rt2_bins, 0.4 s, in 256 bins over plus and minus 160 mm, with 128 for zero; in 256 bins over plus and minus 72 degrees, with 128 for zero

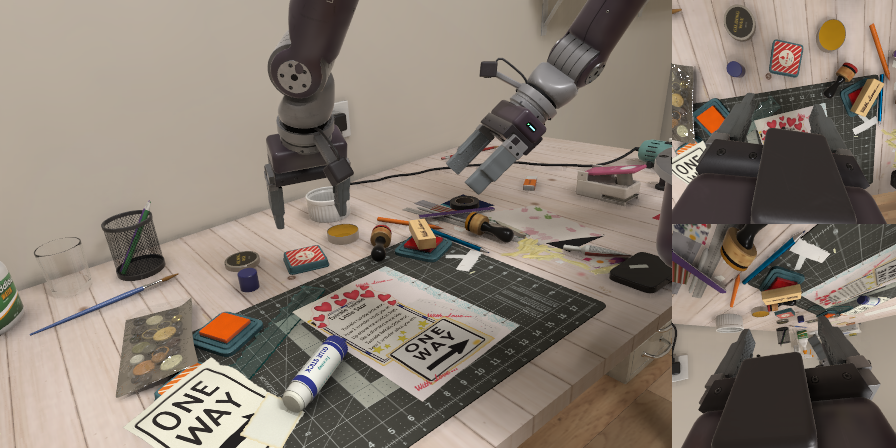R 480 -3 126, 37 63 -68, -86 51 0, 92. L 542 251 126, 35 -12 -93, -32 -95 0, 80. Camera -25 565 378, 78 -49 -39, -57 -82 -11

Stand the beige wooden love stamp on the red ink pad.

1 128 128 128 128 128 128 6 128 128 128 128 128 128 39
